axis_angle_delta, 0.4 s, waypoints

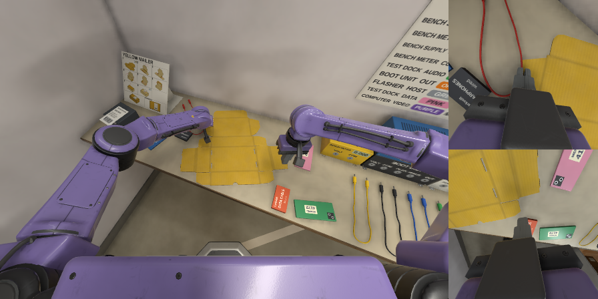R 448 -227 131, 0 0 -100, 1 -100 0, 0. L 723 105 21, 57 6 -82, 10 -99 0, 3. Base. Head 0 56. Camera 121 0 684, 56 0 -83, 0 -100 0

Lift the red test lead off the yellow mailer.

right position: 0.0 0.0 0.0; gripper: 0.0
left position: -0.4 0.2 0.4; rotation: 0.10 0.94 0.32 0.8; gripper: 2.0
base: 0.0 0.0 0.0
head: -0.1 -0.1
